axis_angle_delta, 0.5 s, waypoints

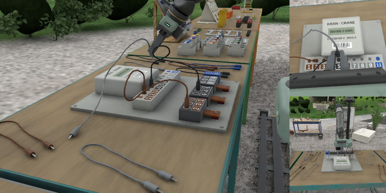R 529 -16 964, 58 3 -82, 4 -100 -1, 11. Base. Camera 205 916 1170, 33 -88 -35, -94 -35 -1

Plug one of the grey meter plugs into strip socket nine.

position: -1.5 -9.1 -5.6; rotation: 0.05 -0.76 0.65 17.9; gripper: 0.0
